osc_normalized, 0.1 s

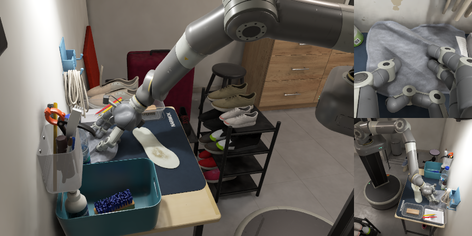R 759 315 745, 51 46 -73, 67 -74 0, 48, tips 0 -34 177, 30 33 180, 0 38 180, -30 -25 119. Camera 160 844 1336, 42 -73 -54, -85 -53 5

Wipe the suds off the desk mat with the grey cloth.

[0.000, 0.000, 0.000, 0.000, 0.000, 0.000, 0.56, 0.000, 0.013, 0.004, 0.000, -0.018, 0.000, 0.000, 0.000, 0.000, 0.000, 0.000, 0.000]
